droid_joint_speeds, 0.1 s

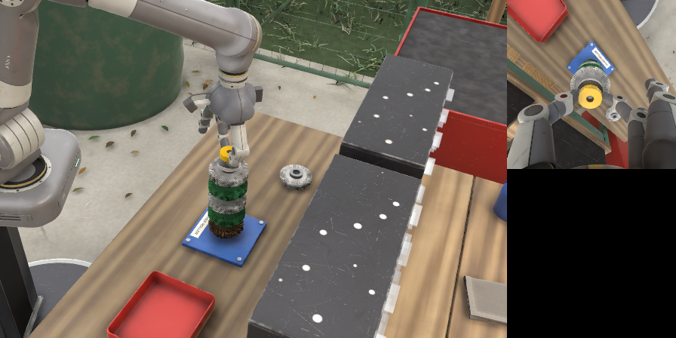R joints 25 11 25 98 -30 86 -136, 550 -27 266, 0 0 -100, -37 93 0, 35, tips 0 -33 175, 30 100 174, 0 26 177, -30 100 174. Torso joints 625. Camera 562 -985 1012, 4 77 -64, 100 1 7

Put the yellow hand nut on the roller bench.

[0.01, 0.01, 0.05, -0.04, -0.07, 0.03, -0.60, 0.87, 0.000, 0.000, 0.000, 0.000, 0.000, 0.000, 0.000, 0.000, 0.000, 0.000, 0.000, 0.000, 0.000]
